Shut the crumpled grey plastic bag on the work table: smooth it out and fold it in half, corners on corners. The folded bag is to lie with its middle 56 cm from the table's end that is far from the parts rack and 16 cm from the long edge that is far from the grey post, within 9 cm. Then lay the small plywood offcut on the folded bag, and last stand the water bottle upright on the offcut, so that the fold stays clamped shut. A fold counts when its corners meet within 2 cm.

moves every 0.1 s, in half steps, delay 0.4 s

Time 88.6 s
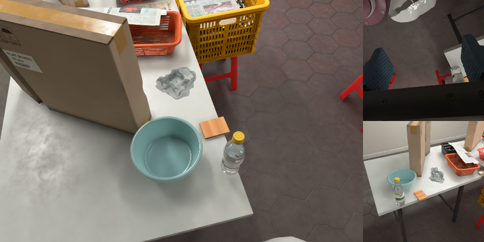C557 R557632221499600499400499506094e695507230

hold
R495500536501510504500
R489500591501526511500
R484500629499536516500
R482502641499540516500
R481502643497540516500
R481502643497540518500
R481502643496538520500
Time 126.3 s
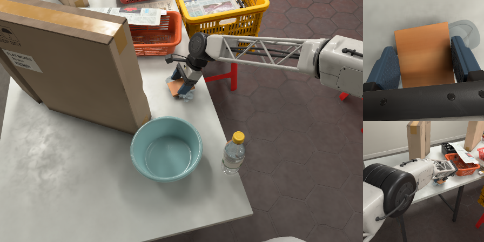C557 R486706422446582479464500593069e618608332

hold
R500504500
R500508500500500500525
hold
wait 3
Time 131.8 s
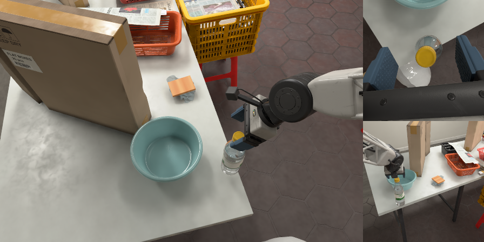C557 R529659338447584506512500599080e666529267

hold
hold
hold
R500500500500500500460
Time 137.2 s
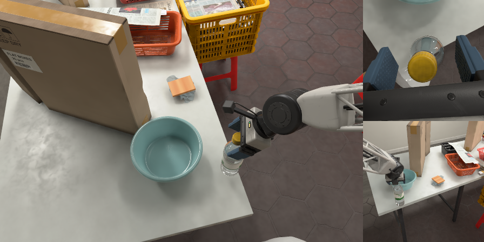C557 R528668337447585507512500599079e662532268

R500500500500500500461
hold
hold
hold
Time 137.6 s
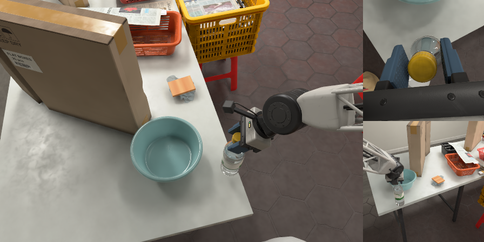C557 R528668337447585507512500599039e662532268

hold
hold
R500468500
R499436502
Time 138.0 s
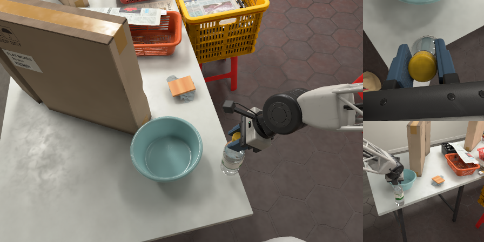C557 R529668337447585507512500599031e662532268

R494418513
R489430524
R479446540499502502500
R474466557499504502500
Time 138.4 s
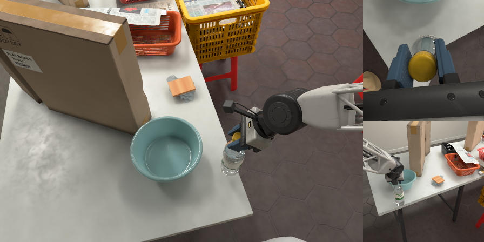C557 R529664337448585506512500599031e665530267

R466482575500506500500
R462490584500506500500
R458494590502506501500
R457492592501506502500
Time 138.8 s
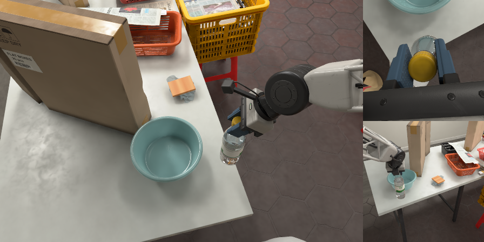C557 R526652343447585507513500599031e664529269

R458496590500506500500
R457496592500506500500
R457494592500506500500
R458494590499506502500
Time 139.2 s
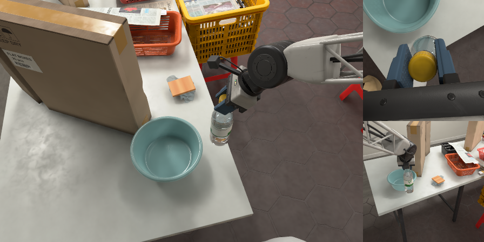C557 R517650361448585509517500599031e655534279

R458494590501506502500
R457496592502506501500
R457494592500506500500
R458496590500506500500
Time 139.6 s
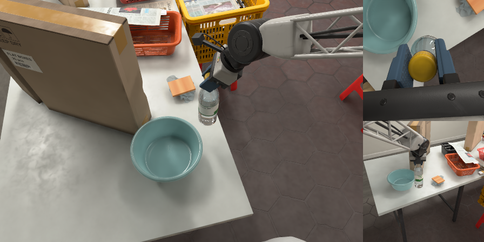C557 R508649380448585511521500598031e646541290

R458494590500506500500
R458494590500506500500
R461496586501506502500
R463502579
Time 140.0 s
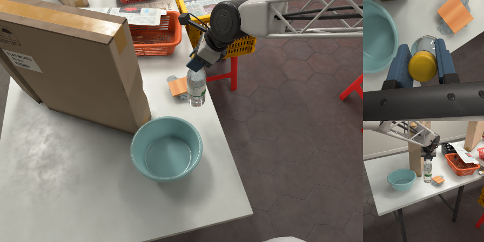C557 R499648399449585513525500597031e637551302

R474518557500504500500
R486528533500502500500
R494522513
R499506504
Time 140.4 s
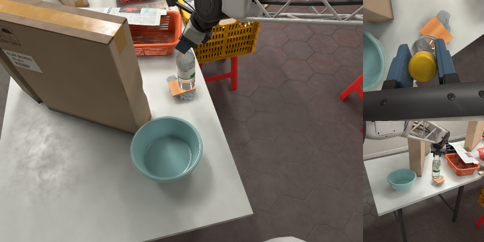C557 R491648418449585515529500596031e629562313

hold
hold
R501516498
R501530498
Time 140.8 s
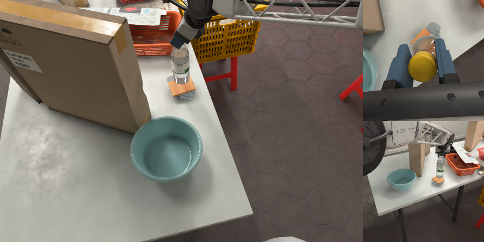C557 R488653424449585516530500595031e626567317

R501532498
R500518500
R500514500
R502516501
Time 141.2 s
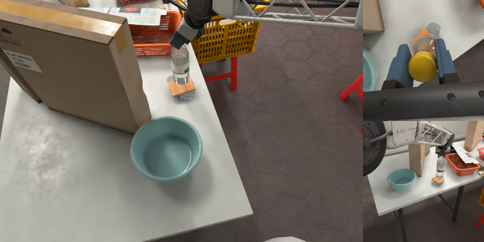C557 R488655424449585516530500595031e626568317

R502516501
R502516501
R500518500
R500520500
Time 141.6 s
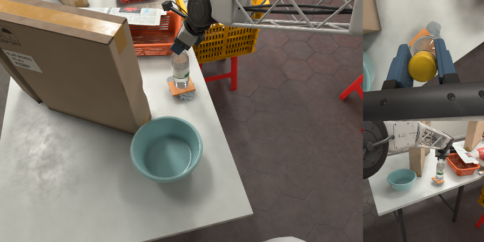C557 R488660424449585516530500595031e625570318

hold
hold
hold
hold
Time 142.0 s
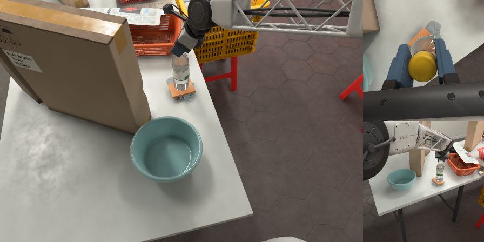C557 R488662424449584516530500595031e625570318

hold
hold
R500498500500500500500
hold
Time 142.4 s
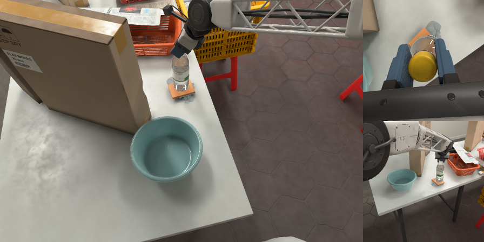C557 R488663424449584516530500595031e625571318

hold
hold
hold
R500498500
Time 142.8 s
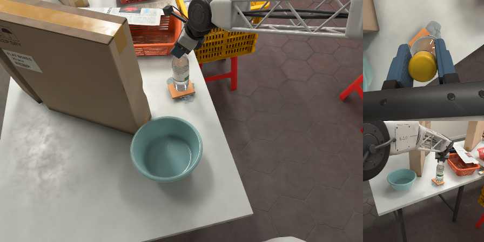C557 R488663424448584516530500595031e625570318

hold
hold
hold
R500502500500500500515
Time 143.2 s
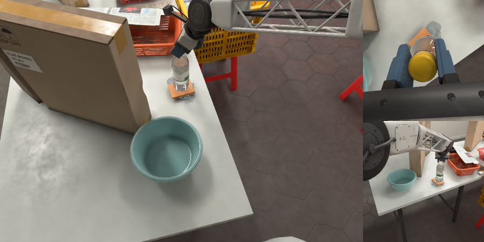C557 R488663424448584516530500595031e625570318

R500506500
R500510500501500498500
hold
hold
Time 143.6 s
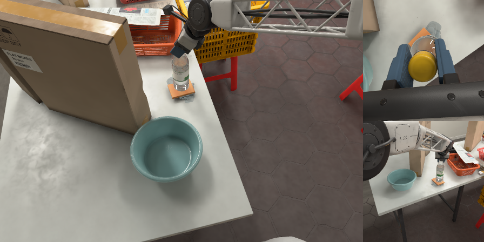C557 R488663424448584516530500595031e625570318

hold
hold
hold
R501498498
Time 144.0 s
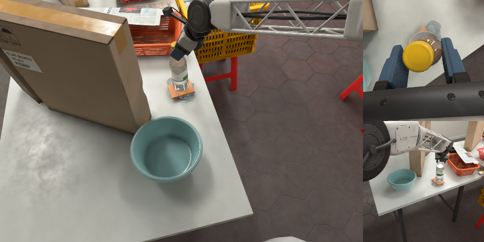C557 R488664424449585516530500595046e624571318

hold
hold
hold
hold
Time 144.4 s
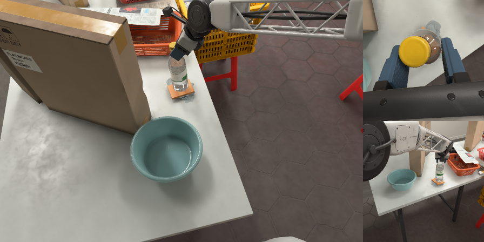C557 R488664424449585516530500595046e624571318

hold
hold
hold
hold
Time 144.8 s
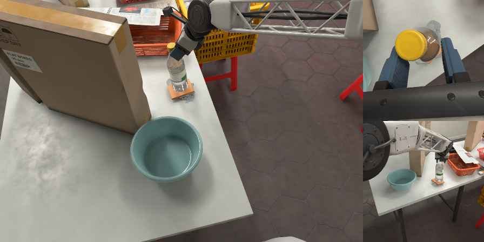C557 R488664424449585516530500595046e624571318

hold
hold
hold
hold
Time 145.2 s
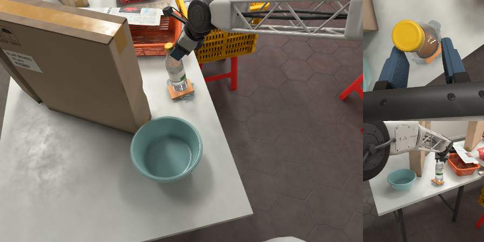C557 R488664424449585516530500595046e624571318

hold
hold
hold
hold
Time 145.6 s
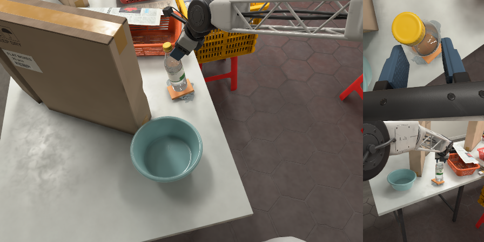C557 R488664424449585516530500595046e624571318

hold
hold
hold
hold
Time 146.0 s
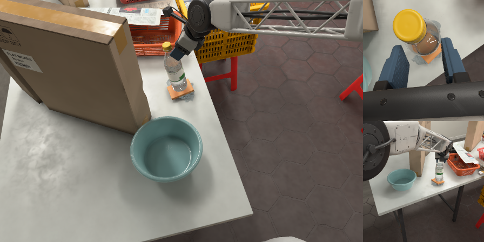C557 R488664424449585516530500595046e624571318

hold
R500500500500500500522
hold
hold
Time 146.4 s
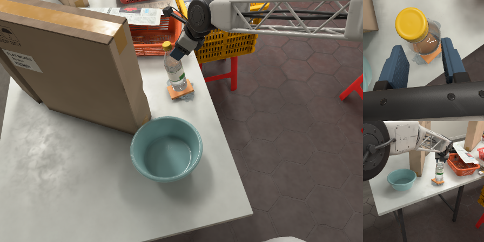C557 R488664424449585516530500595046e624571318

hold
hold
hold
hold
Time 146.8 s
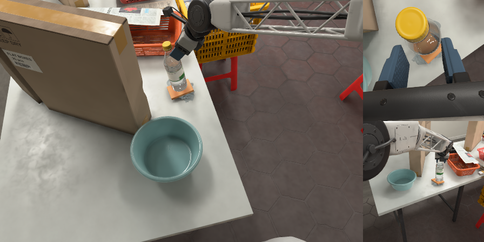C557 R488664424449585516530500595046e624571318

hold
R495500503499500498500
R486502504499500496500
R478502504500500494500
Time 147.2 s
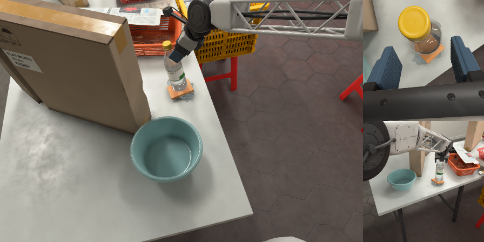C557 R488664424449585516530500595068e624571318

R475502505500500492500
R475502505499500491500
R475502505498498493500
R475500505500498494500
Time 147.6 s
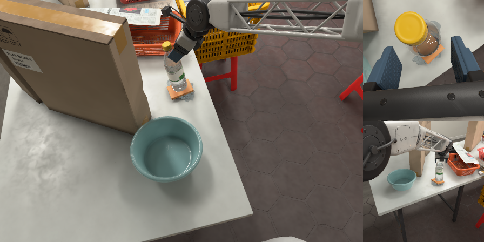C557 R486664424451586516530500595068e622573319

R475502505500500494500
R480500502500500494500
hold
hold
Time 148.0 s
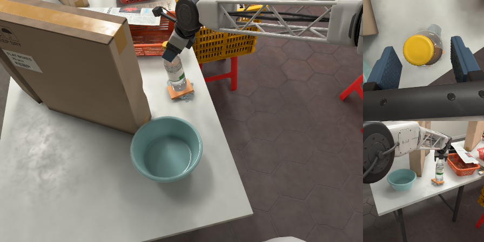C557 R480664426456589515529498596068e617578321

hold
R500500500
hold
hold
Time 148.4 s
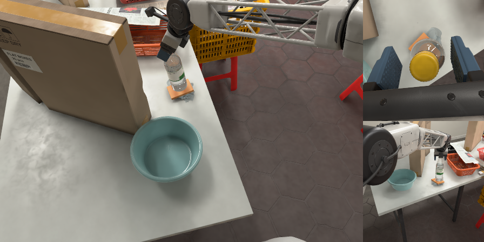C557 R478664426459590515529498596068e615581321

R500500500500500500460
R500500500500500500460
R500500500500500500460
hold
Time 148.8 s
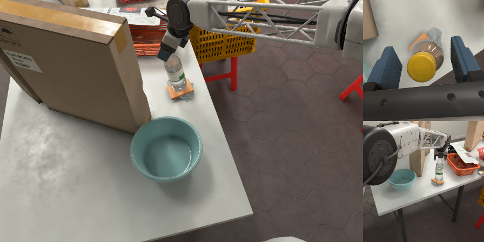C557 R478664426459590515529498596068e615581321

R500500500500500500460
R500500500500500500460
R500500500500500500463
hold
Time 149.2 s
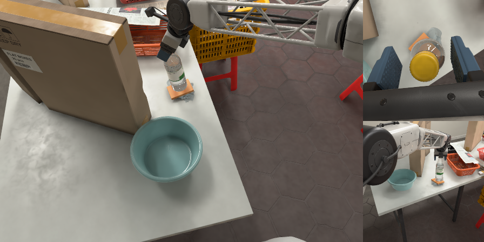C557 R478664426459590515529498596058e615581321

hold
hold
hold
hold
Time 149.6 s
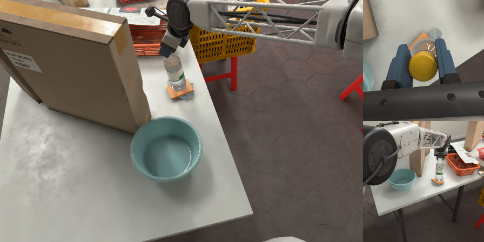C557 R478664426459590515529498596032e615581321

hold
R509500499501500504500
R516498496501500509500
R520496498503500511500
